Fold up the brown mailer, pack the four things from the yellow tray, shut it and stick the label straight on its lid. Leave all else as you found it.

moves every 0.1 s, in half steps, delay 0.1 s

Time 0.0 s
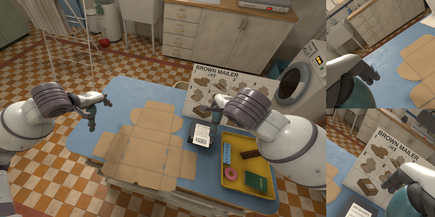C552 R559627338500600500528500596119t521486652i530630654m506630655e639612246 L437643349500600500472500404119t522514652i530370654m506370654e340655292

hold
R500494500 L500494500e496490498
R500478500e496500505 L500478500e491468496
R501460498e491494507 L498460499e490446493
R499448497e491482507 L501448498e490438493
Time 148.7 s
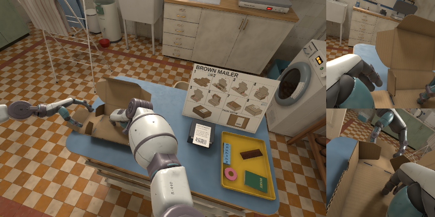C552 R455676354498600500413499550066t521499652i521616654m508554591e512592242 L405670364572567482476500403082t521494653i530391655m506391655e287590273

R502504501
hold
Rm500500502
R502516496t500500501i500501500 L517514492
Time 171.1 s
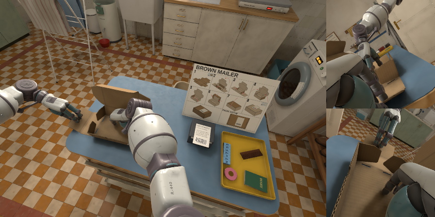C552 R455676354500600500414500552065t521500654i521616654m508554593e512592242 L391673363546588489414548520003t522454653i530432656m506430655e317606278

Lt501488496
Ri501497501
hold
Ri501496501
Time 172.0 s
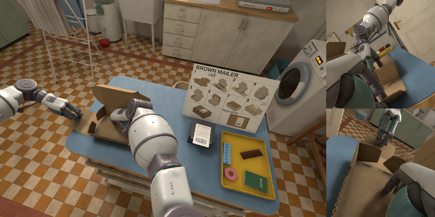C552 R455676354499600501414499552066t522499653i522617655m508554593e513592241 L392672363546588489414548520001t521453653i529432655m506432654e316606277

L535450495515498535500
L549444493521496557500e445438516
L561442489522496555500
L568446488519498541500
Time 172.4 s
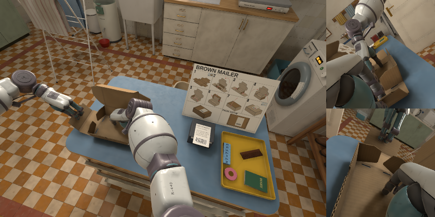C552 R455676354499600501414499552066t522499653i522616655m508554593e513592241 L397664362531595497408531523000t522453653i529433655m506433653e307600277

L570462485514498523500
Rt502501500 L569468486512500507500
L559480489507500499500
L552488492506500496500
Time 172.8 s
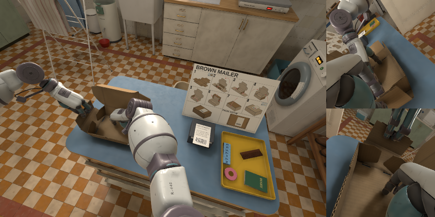C552 R455676354499600501414499552065t522499653i521616655m508554593e512592242 L410653358506599511403503523000t522452652i529434654m506433653e307593282

L539496495e508498506
L525502498503500499500
L513504501
hold
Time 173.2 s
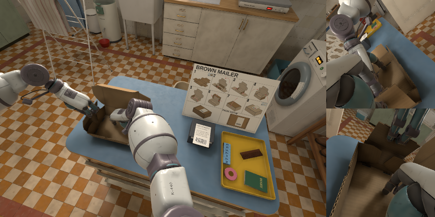C552 R455676354499600501414499552066t521499653i521616655m508554593e512592241 L418651356507599514403503523000t522452652i529434654m506432654e309593283

Rt502501501
Ri501496500
hold
hold
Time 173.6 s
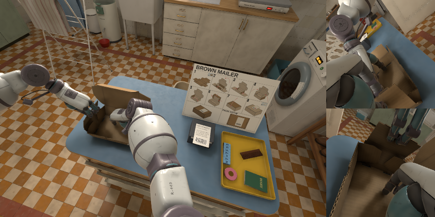C552 R455676354500600500414499552065t521499654i521616654m508554593e512592242 L419651356507599514403503523000t522452652i529434654m506431654e309593283

L504506506t501490497i500508497
Rt502502500i501496501 L502506505t500496499i500504499m500502500
L492508508t500501500i499500500m500499500
L480508511497500501500i500500499
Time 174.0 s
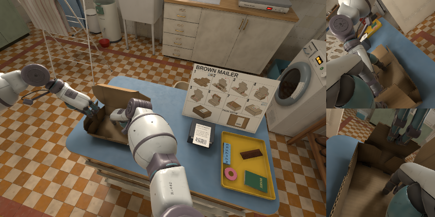C552 R455676354500600500414500552066t521499653i521617654m508554593e512592242 L419651356507599514403503523000t522452652i529433655m505431655e310593283

L468506514496500500500t500501500i500499500
L461502516494500499500i500499500m500499500
L455500518493500501500t500501500i500498500m500498500
L453498517493500501500t500506500i500494500m500494500
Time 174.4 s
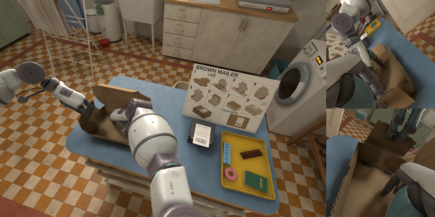C552 R455676354500600500414500552066t521500653i521617654m508554593e513592242 L413651358507599512403504523003t521454653i529432655m506430654e307592282

L453492517495500502500t500510500i500489500m500491500
Ri502495501 L452490516494500499500t500512500i500487500m500489500
L443492526486496487500t500511500i500488500m500489500
Ri502495502 L432504532476490474500e488510488
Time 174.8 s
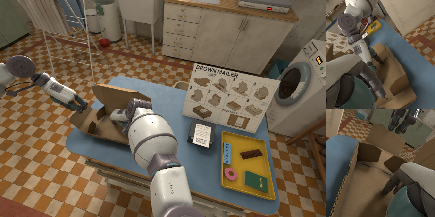C552 R455676354500600500414500552066t522500653i521617654m508554593e512592242 L401648361507599507403506522026t521466653i529419654m506419654e304591282

L427526532476490466500t500503500i501496500e492524483
Ri501494501 L430542526482494462500
L445562516485498463500
L467568512490500467500
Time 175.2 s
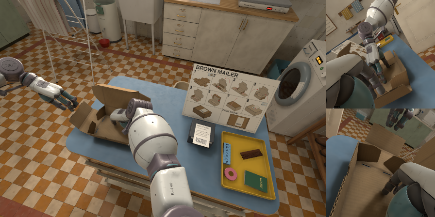C552 R455676354499600501415499552065t521500653i522616655m508554593e513592241 L389651365528596494405529515036t521470653i530414654m506414654e302595278

L496576505492500473500
L520578500494500480500
L541572491496500485500
L554556491497500488500
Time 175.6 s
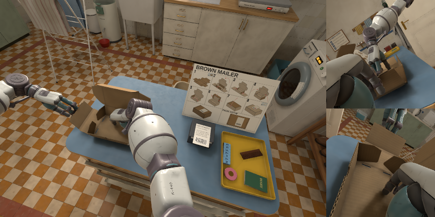C552 R455676354499600501414499552066t521499653i521616655m508554593e513592241 L388666366549587488414550513037t521470653i530414654m506414654e312604277

Rt502503500 L564528488496500485500e542522499
L570504485494500478500m500500501e533520495
Rt502503501 L568486484495500476500
L567482486496502474500
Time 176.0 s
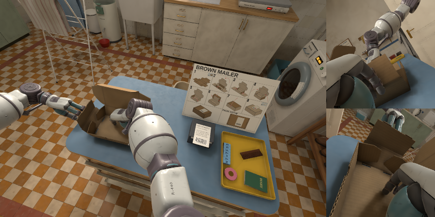C552 R455676354499600501414499552066t521499653i521616655m508554593e513592241 L399670363558580486420560511036t521470653i530414654m506414654e321609277

L568476488497504477500m501499500
L565478491499504482500
L552494496
L536512498
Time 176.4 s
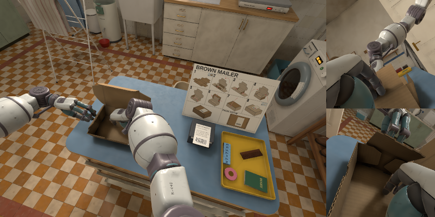C552 R455676354500600501414499552065t522499653i521616655m508554593e512592242 L414663359570569484432572512035t521470653i530416654m506414654e328613276

Rt502503500 L520518500m499500500
Ri502495501 L510516502499500502500i499496501
Li499497501
Rt502504501
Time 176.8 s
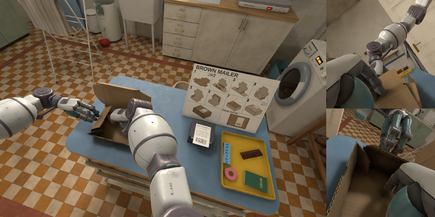C552 R455676354499600501414499552066t521499653i521616655m508554593e512592241 L417664359571569483432573512037t521470653i530414654m506413655e331613276

hold
Lm500502500
Ri502494501 Li500498501
hold
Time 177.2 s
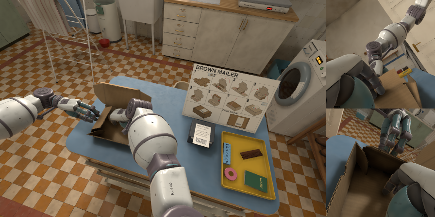C552 R455676354500600501415499552065t521500653i521616655m508554593e512592241 L417664359571569483433573512037t521470653i530413655m506412655e332613276

hold
Lm500503499
Lm500504499
L500508504i500499500
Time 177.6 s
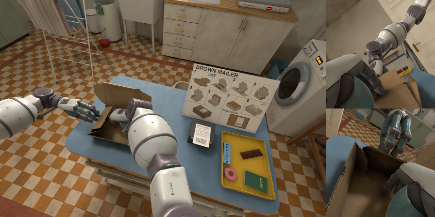C552 R455676354500600501415499552065t521499653i521616655m508554593e512592242 L417664359571569483432573512037t521470653i530413655m506412655e332613276

L495508507
L491508507
L488508508m500505498
L486510507
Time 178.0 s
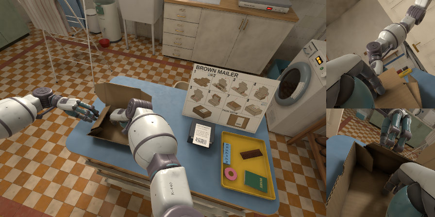C552 R455676354500600501415499552065t521500653i521617655m508554593e512592242 L416664359571569483432573512037t521470653i530413655m506412655e331613276

L488510508m500502499
Ri502493501 L491508507m500498501
Li500502499m500497501
Li500503500
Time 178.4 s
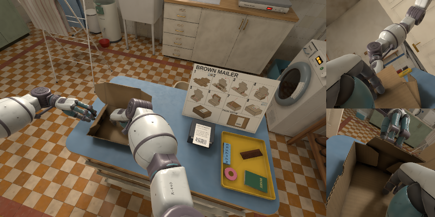C552 R455676354500600501415499552065t521500653i522616654m508554593e513592242 L414664360571569483432573512037t521470653i530411655m506415654e330612277

Li500503499
hold
L505502504499500497500
L508496506499500493500i500501500
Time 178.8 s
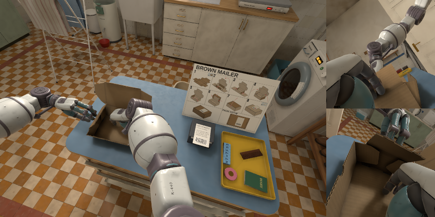C552 R455676354500600501415499552066t521499653i522616654m508554593e513592242 L413665360570569483432572512036t521470653i530414654m506414654e330612277

L514488504497500488500
Ri501493502 L522484501497500488500
L525492498497500488500i500498501
L528502497496500489500
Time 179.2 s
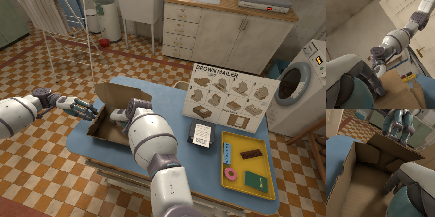C552 R455676354499600501415499552065t522499653i522616655m508554593e513592241 L417661360576563482438578511035t521470653i530416654m506414654e333613277

L530514496497500492500
L530518496499500493500i500499500
L522520499
Ri501493500 L513518501
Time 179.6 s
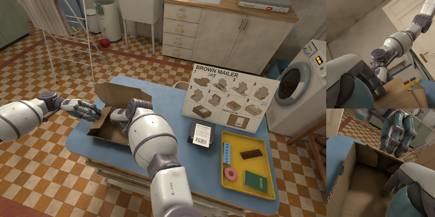C552 R455676354499600501414499552065t521500653i521616655m508554593e513592241 L422662358580557482443582510036t521470653i530414655m506414654e338614277

L503516503m500499501
L494514504
Ri502494501 L487512505t500500501
L483508508
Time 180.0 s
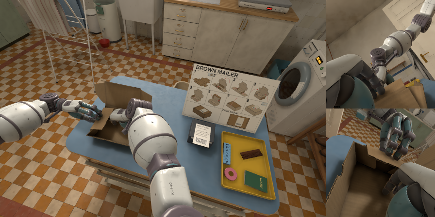C552 R455676354500600501414499552066t521499653i521616654m508554593e512592242 L422663358580557482444582510038t521470653i530414655m506411655e341614277

L483508508m500504499
L488508508m500505499
Lm500506499
hold
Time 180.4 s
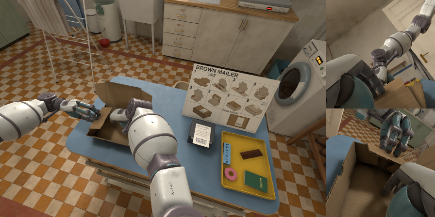C552 R455676354500600501415499552065t521499653i521616654m508554593e512592242 L419663359580557482444582510038t521470654i530413655m506410656e341613278

L498508504m500507498
Ri502493501
Lm501507498
Lm501507498
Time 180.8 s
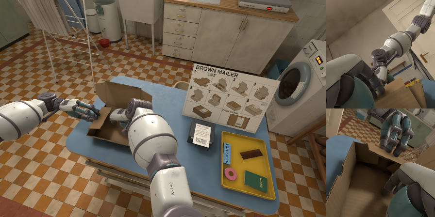C552 R455676354500600501415499552065t521499653i521616654m508554593e512592242 L419663359580557482444582510038t521470654i530413655m506411655e341612278

Lm500508498
Ri501493501 L497512503
L494514504
L491514505m500508498
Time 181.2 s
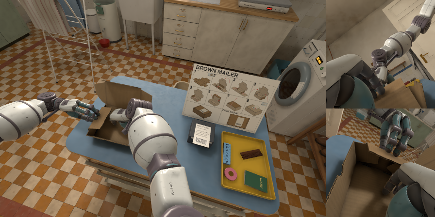C552 R455676354500600501415499552065t521499653i521616654m508554593e512592242 L418663359580557482444582510037t521470654i530413655m506412655e341612278

L491514505m500508497
L494514504497500503500m501509497
hold
Lm501510497
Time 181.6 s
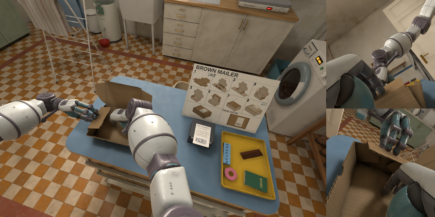C552 R455676354500600501414499552065t521499653i521616654m508554593e512592242 L417663359581556481444583510038t521470654i530413655m506411655e341612279

Ri502492502 Lm500510497
Lm500511497
R504528495
R504520495 Lm500511497
R504500495
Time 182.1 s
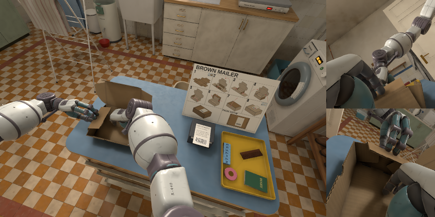C552 R455676354500600501415499552065t521500653i521616655m508554593e513592241 L417663359581556481445583510037t521470654i530413655m506412655e341612279

R503476497t503503500i502492501e519480497 Lm500512497
R500446489511496496500t501500500 L499512502498500504500
R495424472530490491500t499497500i499504499 Lm500513497
R491426455540490489500i498507499
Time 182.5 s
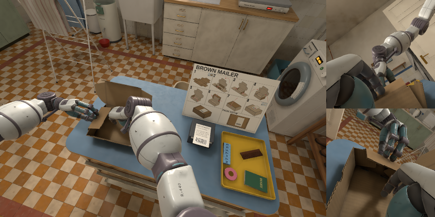C552 R456668353502600506414499550059t523502654i523609656m508554593e518589240 L417663360581556481445583510036t521470654i530413655m506414654e341612279

R491426455539494491500i499506499
R509434465530502496500e569468442 Lm500509497
R553462468518518503500e567480431
R597490468508532512500e567496416
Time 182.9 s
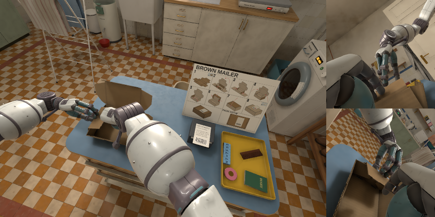C552 R457652345508595532413492548065t522500654i522616655m508554593e535581228 L418663360581556481445583510035t521470654i530413655m506416654e342611279

R620508465500542520500e565508406 Lm500507498
R614508473493548525500 Lm500507498
R586514487483552534500
R558520503475554542500
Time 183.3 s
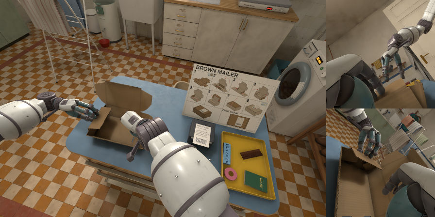C552 R479651339503596529434481572065t522500654i522616655m508554593e548581210 L418663360580556481444583510036t521470654i530413655m505415654e342611279

R545524511473554547500
R545526511473554547500 Lm501507498
R548526505471554546500 Lm501507498
R544526504472552545500e500516485
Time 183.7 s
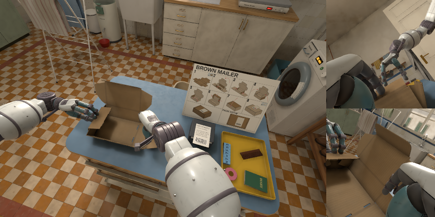C552 R487655340478597513473481594065t522500654i522616655m508554593e548586205 L417664360581556481445583510037t521470654i530413655m506414654e341611279

R541524505475550542500
R537522505478544536500
R530518502483536530500
R521514502487526520500 Lm500508498
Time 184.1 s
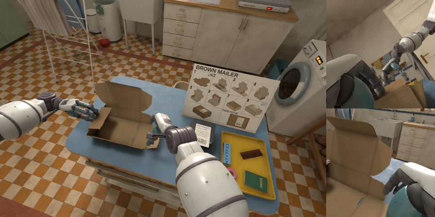C552 R495658340454589508510496599065t522500654i522616655m508554593e548589202 L417664360580556481444583510037t521470654i530413655m506413654e342611279

R511510500493514510500
hold
hold
R500504500500500500500
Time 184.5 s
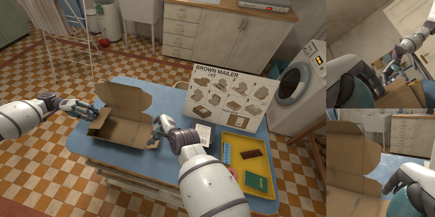C552 R497659340449585509519501598065t522500654i522616655m508554593e548591201 L417664360580556481444583510037t521470654i530413655m506413655e342611279

R500504500
Rt499499500i500502500
Rt499491498i501512496m499504510
Rt499476493i504527488m498525534
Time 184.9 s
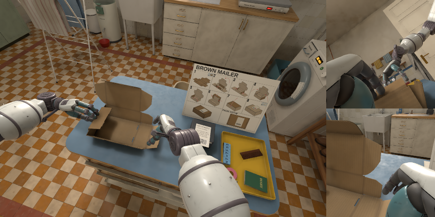C552 R497659340449585509519501598067t522499654i522617655m508554594e548591201 L417664360581556481445583510037t521470654i530413655m506413655e342611279

Rt500465485i507536481m497571545 Lm500509498
Rt502467480i507530481m498593525 Lm500509497
Rt498481484m500576501
Rt499493492i502507494 Lm501510497
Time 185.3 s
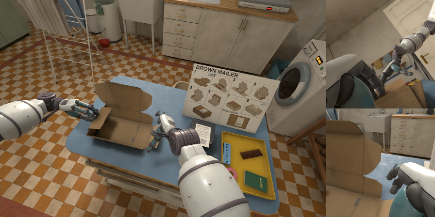C552 R497659340449585509519501598119t522460636i529656634m505637640e548591201 L417664360581556481445583510037t521470654i530413655m505413655e342611279

Rt499498496m500513494
Rt501499498
Rm500502499
R499520513500496511500 L496512498
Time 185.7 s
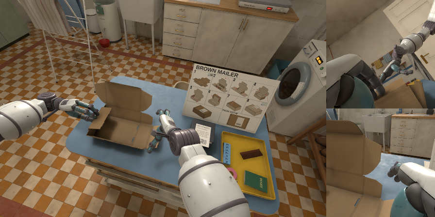C552 R497659340449585509519501598119t521456630i530660631m506660632e548591201 L417664360581556481445583510037t521470654i530413655m506413654e342611279

R499542532502492525500
R500560541505488533500 L496514500
R500560541507488534500 L496516500m500510497
R489558530504492526500
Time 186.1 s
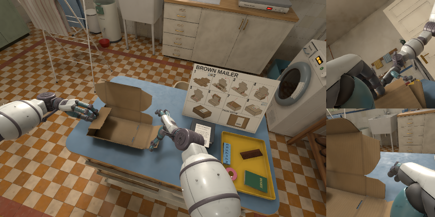C552 R496667346434575507512501599119t521456630i530660631m506660632e541599205 L417664360581556481445583510037t521470654i530413655m506412655e342611279

R472556520503496514500
R464546513501498507500 Lm500512497
R468532508 Lm500513497
R479516498501500503500 L498512499
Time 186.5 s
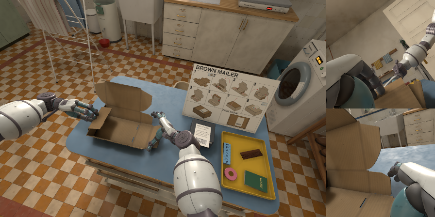C552 R491676350427568505508501600119t521456630i530660631m506660632e528610212 L417664360581556481445583510038t521470654i530413655m506412655e342611279

R484508482504500502500
R489504471504504500500 Lm500513496
R489500469505508498500e531502454 Lm500514496
R486504472504514500500e531498454
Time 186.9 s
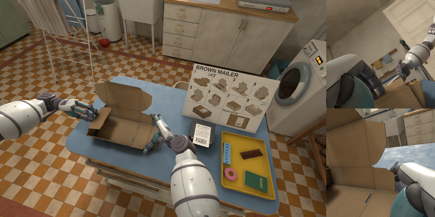C552 R487677346426567508510498600119t521456630i530660630m506660632e528613208 L417664360581556481445583510037t521470654i530413655m506412655e342611279

R481506479504518500500e529496458
R480508491503522499500i499499500e525490474 Lm501513496
R485506504502520501500e520482494
R490502518501514503500i500498501e507486509 Lm500513496
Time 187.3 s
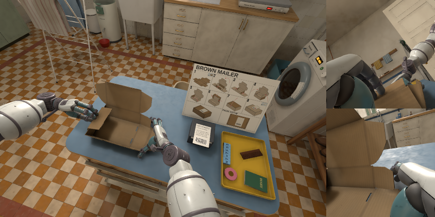C552 R485678343429568519521496598119t521456630i530661630m506660632e535611200 L417664360581556481445583510037t521470654i530413655m506414655e343610280

R497506523i500499500 Lm500511496
R491504525500500500500i501500500
R485504524501498498500i500501500
R476504520500496500500 L497514501m500510496
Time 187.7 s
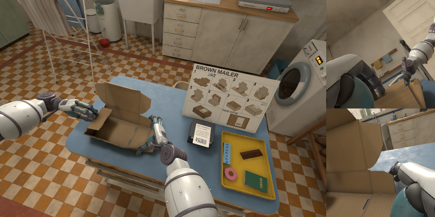C552 R483678347429567522526496596119t521455629i530659630m506660632e534610202 L417664360581556481445583510036t521470654i530413655m506416654e342610279

R472504514501496503500 Lm500509497
R471506511503498503500
R469506511503500503500t502501501 Lm500508498
R475504513503502503500
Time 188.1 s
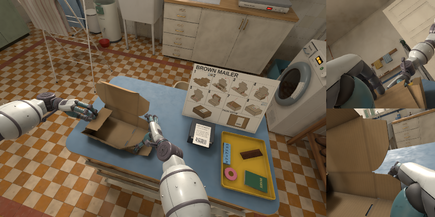C552 R478679349427565521523495597119t521455629i530660630m506660632e530613205 L416664360581556481445583510035t521470654i530413655m506416653e343610280

R478504510504502502500 Lm500506499
R484506506
Rt501501501 Lm500505500
hold
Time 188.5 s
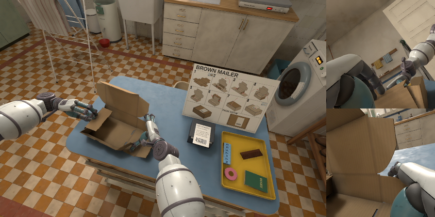C552 R474679350426564522523494597119t522455630i530660630m506660632e528615206 L416664360581556481445583510035t521470654i530413655m506416653e342610280

Rt500501501 Lm500505500
Lm500504500
hold
Rt500501500 Lm500503500
R503506503
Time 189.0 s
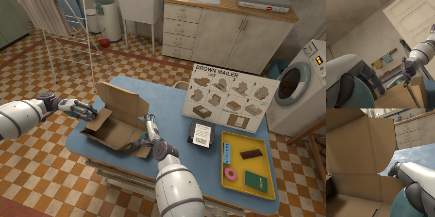C552 R474679350427564522524493597119t522456630i530660630m506660632e528615206 L416664360581556481445583510035t521470654i530413655m506416654e342610280

Lm500502500
hold
Rt500499500
Rt500499499 Lm500503499
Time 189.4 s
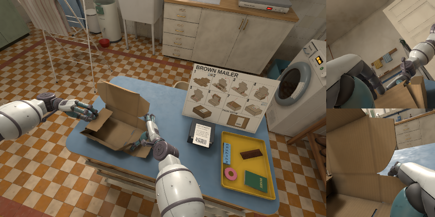C552 R474679351427564522524493597119t521457631i530660630m506660632e527615206 L416665360580556481444583510036t521470654i530413655m506415655e342611279

Lm500503499
Lm500503499
hold
L500502500500500500500
